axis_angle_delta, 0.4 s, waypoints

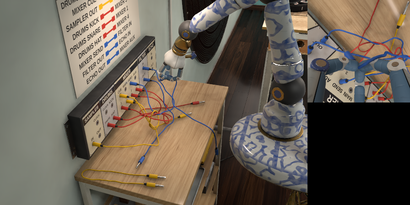R 537 -85 179, 40 -7 -91, -32 92 -21, 0, tips 0 -8 133, 6 5 133, -5 5 133. Base. Camera 90 1079 896, 33 -76 -56, -93 -37 -5

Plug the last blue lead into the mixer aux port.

position: -2.9 -0.8 -0.7; rotation: 0.08 0.16 -0.98 35.5; thumb: 0.0 0.8 -0.5; index: -0.9 -0.6 -0.7; middle: 0.9 -0.7 -0.8
base: 0.0 0.0 0.0
